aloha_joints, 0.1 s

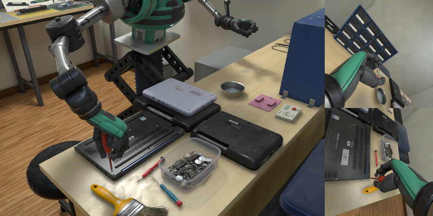R joints -28 71 43 66 -81 81 93, 321 -675 95, -6 -21 -98, 67 71 -20, 10, tips 16 33 124, 24 58 125, 6 56 125, -10 44 56, -22 42 50. L joints -66 59 31 138 41 22 95, 363 211 207, 37 -93 -2, -93 -36 -3, 42, tips 15 -18 124, 23 -75 126, 6 -75 125, -10 -40 66, -21 -39 60. Torso joints 228. Base. Camera 765 -1092 584, -47 72 -51, 84 54 -2
[-1.155, 1.023, 0.546, 2.400, 0.719, 0.387, 1.653, 0.44, 0.015, -0.018, 0.124, 0.023, -0.075, 0.126, 0.006, -0.075, 0.125, -0.010, -0.040, 0.066, -0.021, -0.039, 0.060, -0.486, 1.245, 0.753, 1.154, -1.409, 1.419, 1.626, 0.10, 0.016, 0.033, 0.124, 0.024, 0.058, 0.125, 0.006, 0.056, 0.125, -0.010, 0.044, 0.056, -0.022, 0.042, 0.050, 0.228, 0.000, 0.000, 0.000]

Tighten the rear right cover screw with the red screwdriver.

[-1.152, 1.025, 0.543, 2.398, 0.720, 0.386, 1.652, 0.44, 0.015, -0.018, 0.125, 0.023, -0.075, 0.126, 0.006, -0.075, 0.125, -0.010, -0.041, 0.066, -0.021, -0.039, 0.060, -0.405, 1.352, 0.563, 1.035, -1.273, 1.488, 1.310, 0.01, 0.017, 0.050, 0.118, 0.021, 0.048, 0.121, 0.006, 0.050, 0.122, -0.010, 0.044, 0.056, -0.021, 0.042, 0.050, 0.228, 0.000, 0.000, 0.000]
